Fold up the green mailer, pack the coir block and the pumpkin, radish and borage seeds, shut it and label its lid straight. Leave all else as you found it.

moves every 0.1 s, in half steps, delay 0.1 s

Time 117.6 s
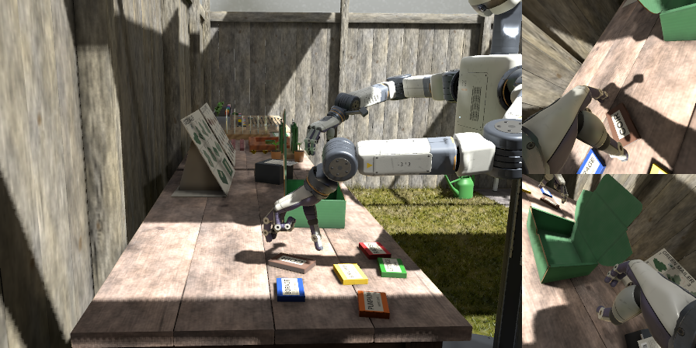C512 R551573660479597485423474442047t515516624i524578625m506578625r490540566l479539559e639520736 L520596502500600500585500448096t515512623i524394624m506394625r490460566l479461559e620540477

L498526498
L498548496500498500500
L498560498
L498550498500498500500
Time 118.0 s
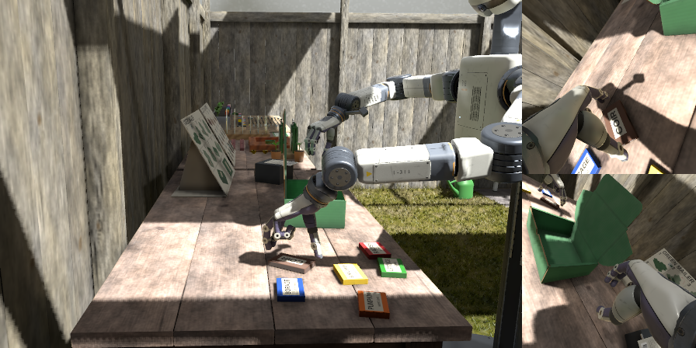C512 R551573660479597485423474442047t515516624i524578625m506578625r490540566l479539559e639520736 L520602501500600500585500448096t515512623i524394624m506394625r490460566l479461559e619542478

L500530500
hold
hold
Lt500496501i500508501m500505500
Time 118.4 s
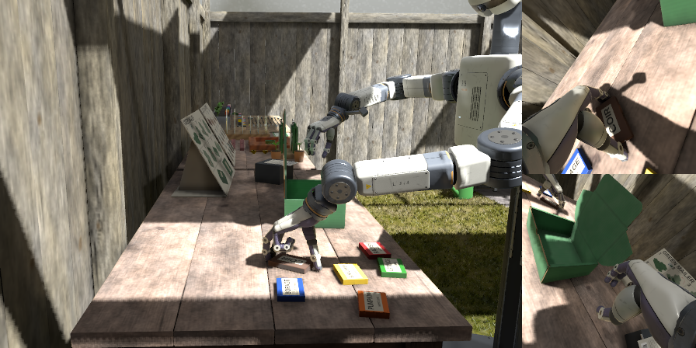C512 R551573660479597485423474442047t515516624i524578625m506578625r490540566l479539559e639520736 L520607501500600500586500449096t515512623i524394624m506394625r490460566l479461559e619545480

Li500509501
Li500508501m500505500
Lt500493500i500506500m500505500
Li500506500m500505500
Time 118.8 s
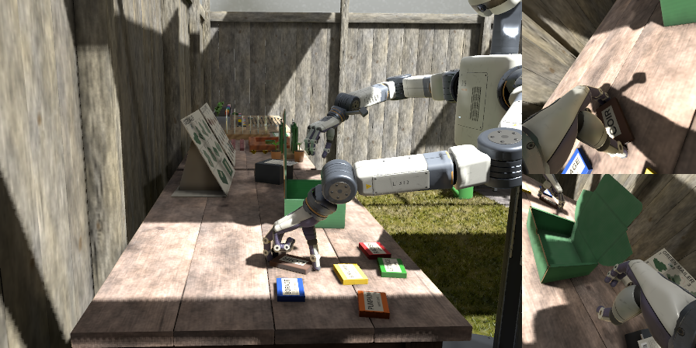C512 R550573660479597485423474442047t515516624i524578625m506578625r490540566l479539559e639520736 L519607501500600500586500449092t515508624i524403625m506399625r490460566l479461559e619545480

Lt500499500i500501500m500505500
Lm500505500
Lt500492501i500505501m500501500
Lt500483502i500508501m500503500r500500498l500500499
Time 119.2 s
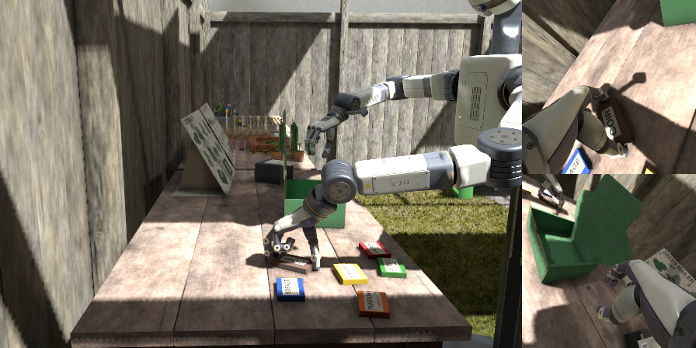C512 R550573660479597485423474442047t515516624i524578625m506578625r490540566l479539559e639520736 L519607501500600500586500449089t515508624i524404625m506403625r490460566l479461559e619545480

Lt500477502i499511501m500506500r500500497l501500497
L500496500t501478502i499512501m500509500
L500474500i499513501r500500497l501499497
L502448504500498500500r500500497
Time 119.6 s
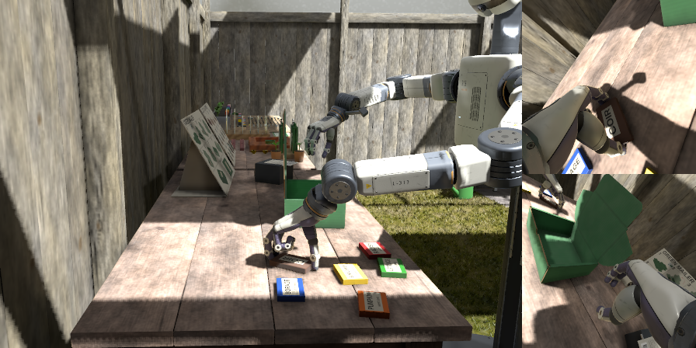C512 R550573660479597485423474442047t515516624i524578625m506578625r490540566l479539559e639520736 L520606501500600500586500449086t515504624i524404625m506403625r490460563l479461557e619545480

L509422522500494500500l500500498
L520416547500490498500r500500497l500500498e515458473
L531430575500488500500
L540454594500488500500r500499497l500499498
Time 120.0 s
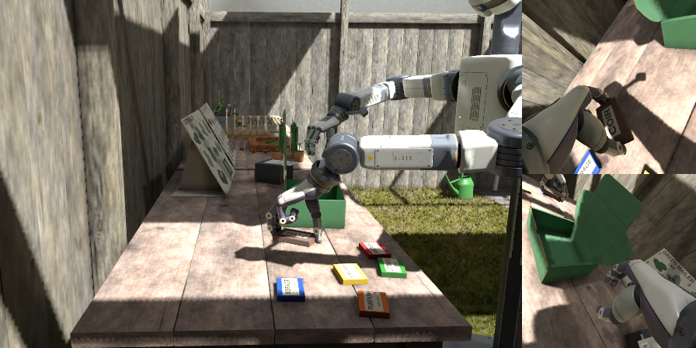C512 R550573659479597485423474442047t515516624i524578625m506578625r490540566l479539559e639520736 L521593506500600500588500452086t515504624i524404625m506403625r490460560l479460554e621539476

L546470604500486500500
L546472606500486498500
L546474608502486498500r500499499l500499498
L542472608502486498500
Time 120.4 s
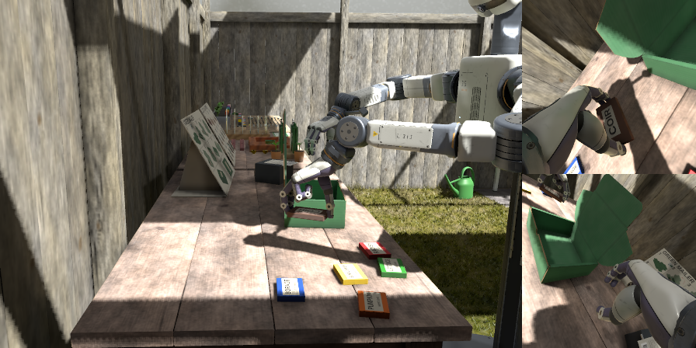C512 R550573660479597485423474442047t515516624i524578625m506578625r490540566l479539559e639520736 L531585528500600499592500461086t515504624i524404625m506403625r490459558l478459552e623536474

L538476610500486500500
L531480613500486500500r500499499e457506536
L523486615500486500500e446510550
L515490619502486498500e437512564
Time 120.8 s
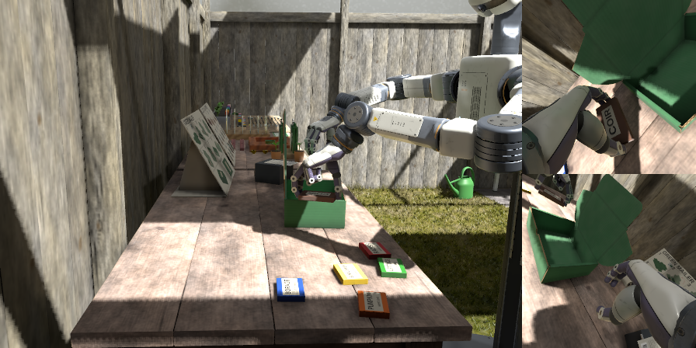C512 R551573660479597485423474442047t515516624i524578625m506578625r490540566l479539559e639520736 L538581547500600500595500469086t515504624i524404625m506403625r490458557l478458551e617538478

L509496618500486498500e435518575
L507498618500486500500e435516585
L507498618500486500500e438514592
L507498620500486500500e442512600
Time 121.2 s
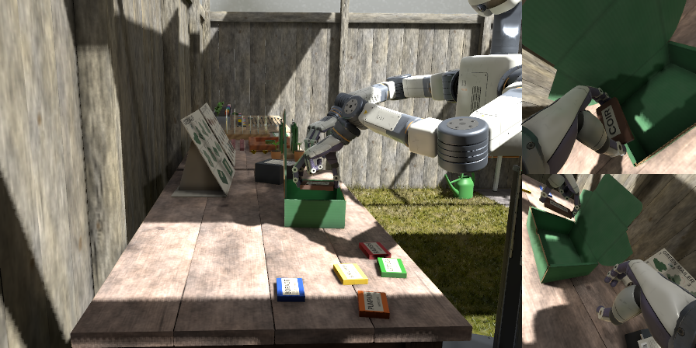C512 R550573660479597485423474442047t515516624i524578625m506578625r490540566l479539559e639520736 L541579574500600500598500480086t515504624i524404625m506403625r490458556l478458551e604540493

L505498616500486500500e448508604
L505502616500486500500e456508608
L506514610500488500500e466512605
L506536598500492500500e480518593
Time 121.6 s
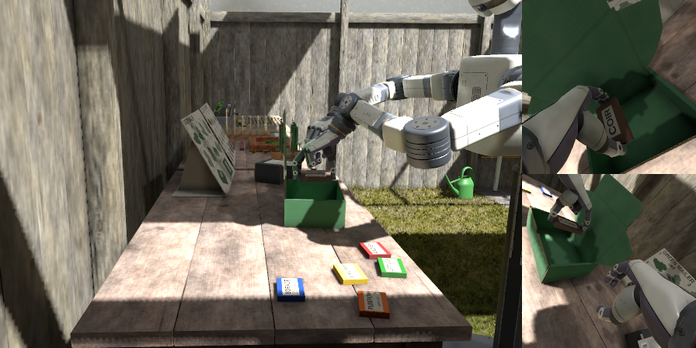C512 R550573660479597485423474442047t515516624i524578625m506578625r490540566l479539559e639520736 L542579598500600500600500490086t515504624i524404625m506403625r490458556l478458551e593542514

L504572562e500534558
L501598526e513544527
L500600500e518546505
L500582498e516538501
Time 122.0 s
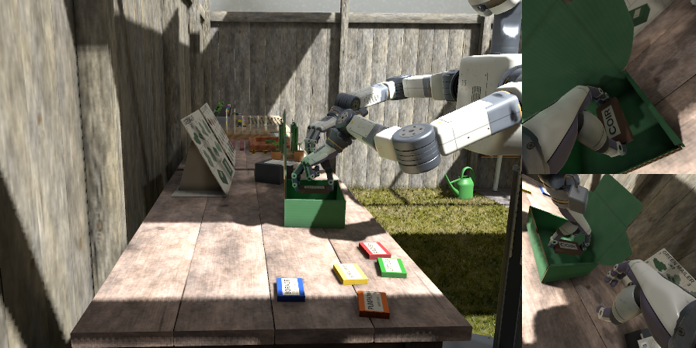C512 R551573660479597485423474442047t515516624i524578625m506578625r490540566l479539559e639520736 L542591609501600500600499493086t515504624i524404625m506403625r490458556l478458551e592548528

L500558500e512526500
L502540500t502479501r499499499
L502522500
hold
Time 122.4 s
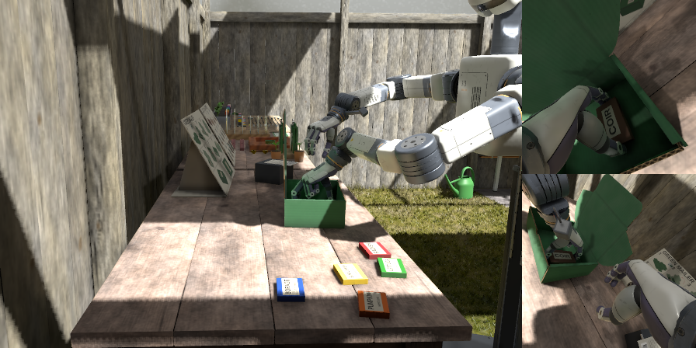C512 R550573660479597485423474442047t515516624i524578625m506578625r490540566l479539559e639520736 L542605609501600500600499493086t515504624i524404625m506403625r490458556l478458551e595554528

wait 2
Lt501485501i499510501m500507500
Lt500495501i500503500m500502500
Lt500501500i500499500m500499500
Lt500503500i500497500m500496500
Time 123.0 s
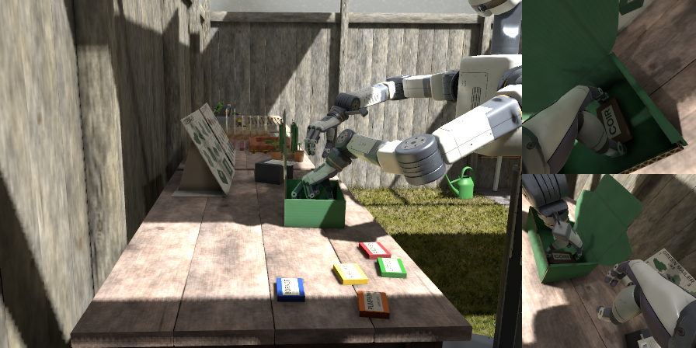C512 R550573660479597485423474442047t515516624i524578625m506578625r490540566l479539559e639520736 L542606609500600500600500493087t516505624i524404625m506403625r489457556l478458551e595555528

Lt500504500m500495500
Lt500506499i500492499m500492500r500502504l500501504
Lt500504499i500494500m500495500r500501504l500501503
Lr500502507l501502506
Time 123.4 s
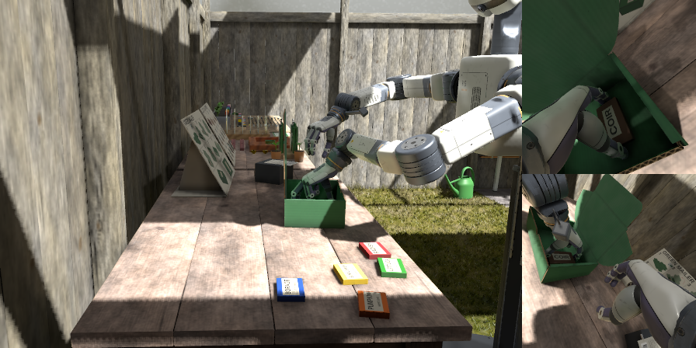C512 R551573660479597485423474442047t515516624i524578625m506578625r490540566l479539559e639520736 L542606609500600500600500493096t515510623i524399625m506397625r490458556l478459551e595555528

Ll500500503
Lt500499500r500500504l500499503
Lr500500502l500500502
Lr500500502l501500502
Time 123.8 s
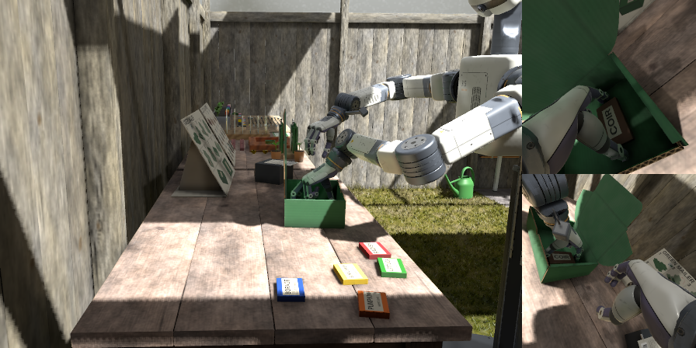C512 R550573660479597485423474442047t515516624i524578625m506578625r490540566l479539559e639520736 L542606609500600500600500493096t516512623i524395625m506395625r490459563l478460556e595555528

hold
Lr500500502l501500501
hold
Ll500501501
hold
hold
hold
Ll501500500
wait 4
L500496500
L500476500
L500448500
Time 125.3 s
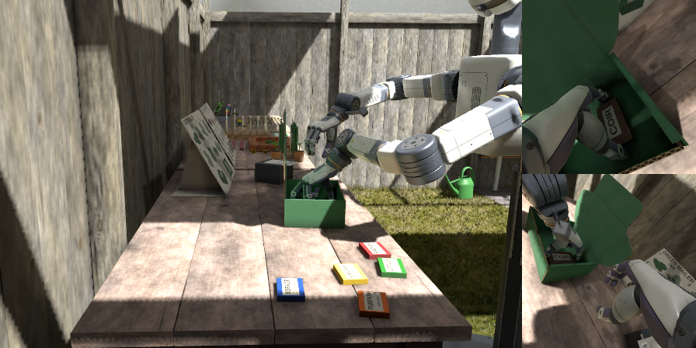C512 R550573660479597485423474442047t515516624i524578625m506578625r490540566l479539559e639520736 L542606609500600500600500493096t516511623i524395625m506395625r490459566l479461559e595555528

L500416498
L500398496e480452491
L501396476e483448477
L500410452t499490502i500507501m500506500e492454460
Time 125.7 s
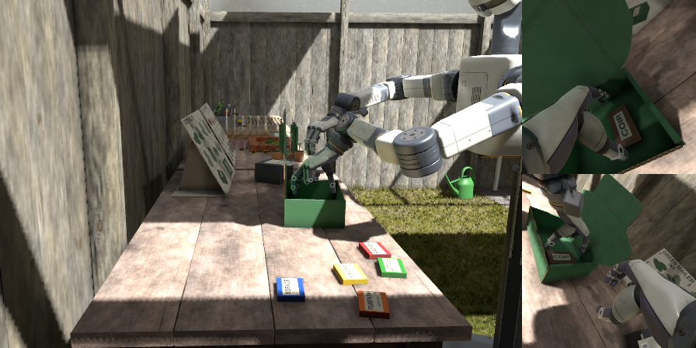C512 R550573660479597485423474442047t515516624i524578625m506578625r490540566l479539559e639520736 L542594609500600500600500493096t516511623i524395625m506395625r490459566l479461559e592549527

L495444420t499489502i500514501m500512500e509472430
L494478398m500512500e526488411
L493498384t500495500i500503500m500505500e538498401
L493504382t500497500i500501500m500504500e544496402
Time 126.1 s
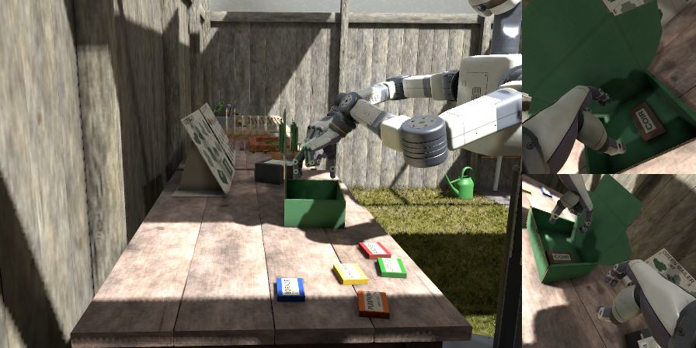C512 R551573660479597485423474442047t515516624i524578625m506578625r490540566l479539559e639520736 L542578595500600500600500493080t515501625i524408626m506405625r490459566l479461559e593542514

L493504384t500501500i499500500m500501500e548492406
L495504386500502500500t500496501i499504500m500504500r500500499e554490410
L495504386t500501500i500499500m500501500e557488416
L495504384t500494500i500501500m500503500l500500499
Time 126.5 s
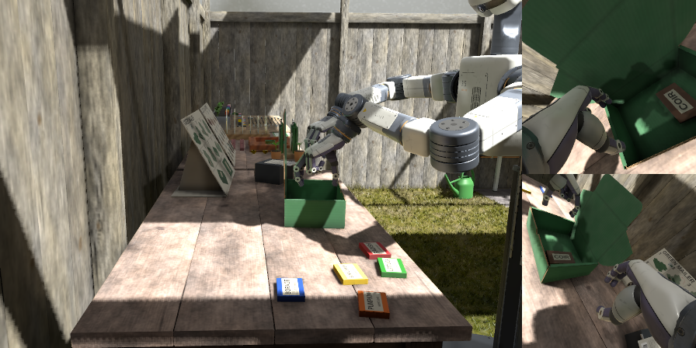C512 R550573660479597485423474442047t515516624i524578625m506578625r490540566l479539559e639520736 L541579574500600500600500492077t515500625i524408626m506408625r490459566l479461559e603541495

L495504384t501488500i500504500m500505499r500500497l500500497
L499506384t501483500i500508500m500508499
L507508386500502500500t500504499i500499499m500497500r500500501l500500501
L513508386i500496500l500500502
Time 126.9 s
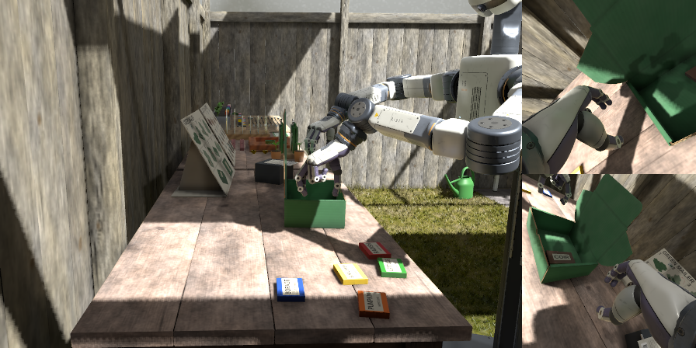C512 R550573660479597485423474442047t515516624i524578625m506578625r490540566l479539559e639520736 L540580551500600500600500492064t515491625i523411626m506413625r490459564l479461558e616539480

L517508387e576474443
L519508385e576472449
L519510385l501500501e572470457
L519512387
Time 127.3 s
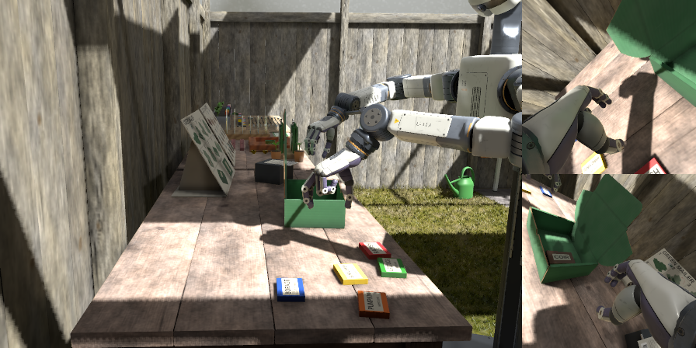C512 R550573660479597485423474442047t515516624i524578625m506578625r490540566l479539559e639520736 L543581524500600500600500491073t515497624i523409626m506409625r490460566l478461559e631534468

L517510387500502500500
L517510387
L519510385
L518510389
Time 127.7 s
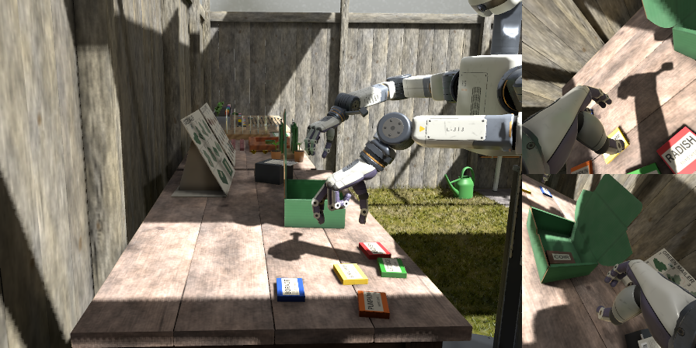C512 R550573660479597485423474442047t515516624i524578625m506578625r490540566l479539559e639520736 L546583504500600500599500490074t515498624i523409626m506408625r490459566l479461560e645529462

L519508387
L517510387
L517510387498502500500
L518512389
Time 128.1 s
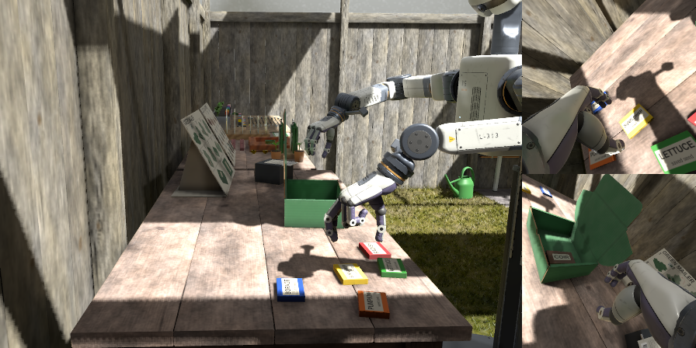C512 R551573660479597485423474442047t515516624i524578625m506578625r490540566l479539559e639520736 L550585481500600501599500490074t515498624i523409626m506408625r490459566l479461560e654525459

L516520401
L513532414
L508540446500502500500
L505540474
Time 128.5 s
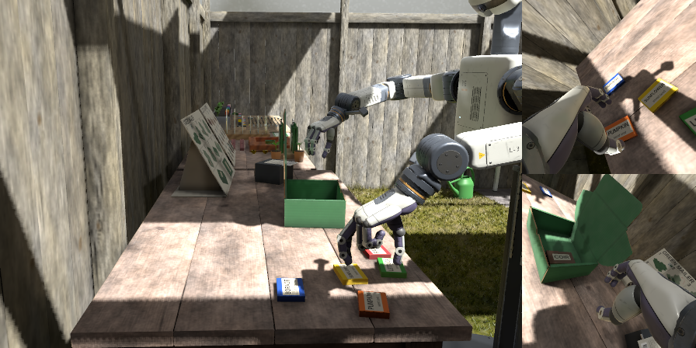C512 R551573660479597485423474442047t515516624i524578625m506578625r490540566l479539559e639520736 L553589458500600500599500489074t515498624i523409626m506408625r490459566l479461560e657524458

L500526492
L500510498
hold
hold
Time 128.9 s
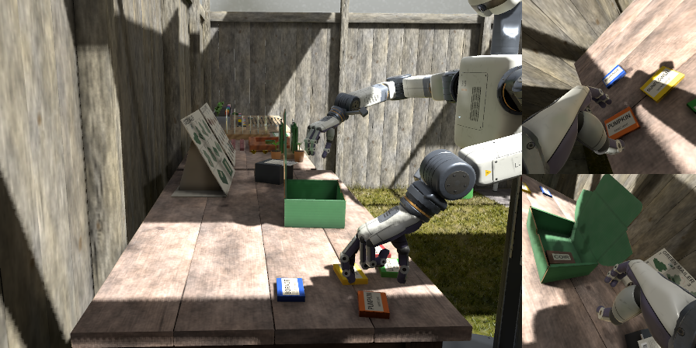C512 R550573660479597485423474442047t515516624i524578625m506578625r490540566l479539559e639520736 L554595454500600500599500488074t515498624i523409626m506408625r490459566l479461560e656526459

L498526498500504500500
L494552494500506500500
L496562496500506500500e480522507
L498552498e484514505
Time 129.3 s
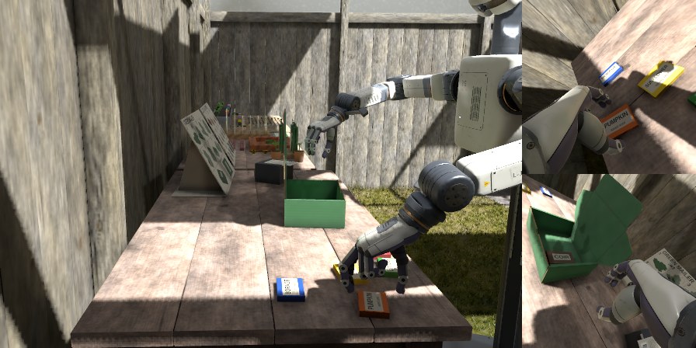C512 R551573660479597485423474442047t515516624i524578625m506578625r490540566l479539559e639520736 L553601453500600500599500485074t515498624i523409626m506408625r490459566l479461560e654528459

L500530500
hold
hold
Lt500493500i500503499m500505500
hold
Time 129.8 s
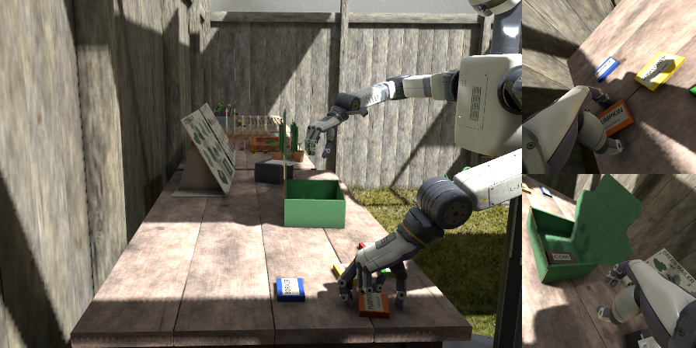C512 R551573660479597485423474442047t515516624i524578625m506578625r490540566l479539559e639520736 L553607453500600500599500485074t515498624i523409626m506408625r490459566l479461560e652530460

Lt500494500i500504500m500505500
Lt500495500i500506500m500505500
Lt500495500i500506500m500505500
Lt500495500i500505500m500505500
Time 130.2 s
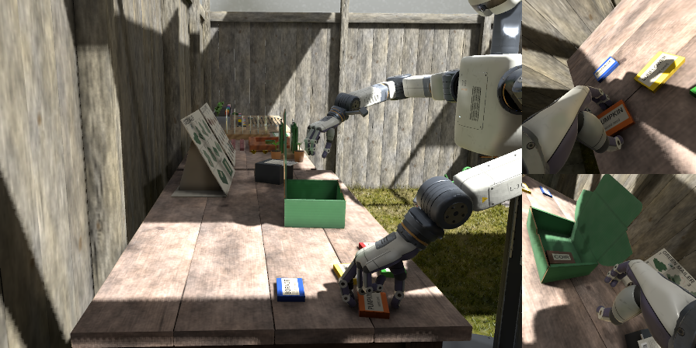C512 R550573660479597485423474442047t515516624i524578625m506578625r490540566l479539559e639520736 L553607453500600500599500485063t515491624i523413625m506414625r490459566l479461560e652530460

Lt500496500i500505500m500505500
Lt500496500i500505500m500505500
Lt500496500i500505500m500505500
Lt500499500i501500500m500501500
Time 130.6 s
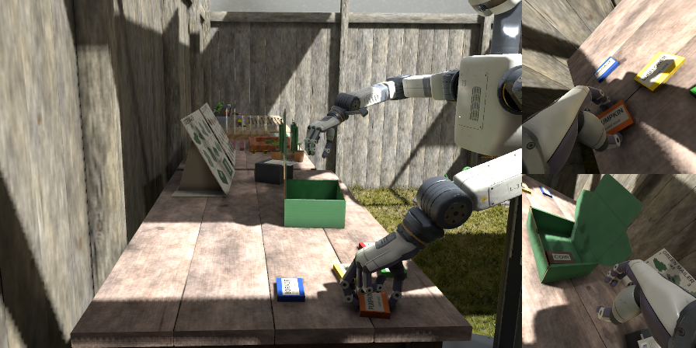C512 R550573660479597485423474442047t515516624i524578625m506578625r490540566l479539559e639520736 L553607453500600500599500485051t515486624i523420625m506420625r490459566l479461560e652530460

Lt500494500i500501500m500501500r500500499l500500499
Lt501489499i500503500m500503499r500500497l500500497
L500496500t501488499i499505500m500505499
L500476500t501488499i499507500m500507499r500500497l501500497
L500450504i499507499r500500497l501499498
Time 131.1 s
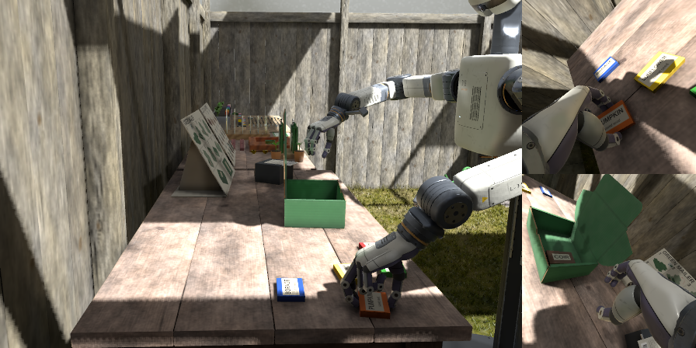C512 R550573660479597485423474442047t515516624i524578625m506578625r490540566l479539559e639520736 L553607453500600500599500485048t515484624i524421625m506421625r490460564l479460557e652530460

L497426524l501499498
L492420552t500488498r500500497l500500498
L487438582500498500500
L484464603r500499497l500500498
